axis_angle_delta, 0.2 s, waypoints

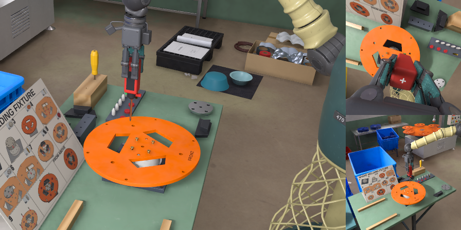R 790 -331 318, 1 0 -100, -64 -77 0, 42. Base. Camera 1308 813 911, -44 -74 -51, -88 46 9

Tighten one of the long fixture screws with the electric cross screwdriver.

position: -0.2 3.2 -0.4; rotation: 0.51 -0.36 -0.78 0.6; gripper: 3.2
base: 0.0 0.0 0.0
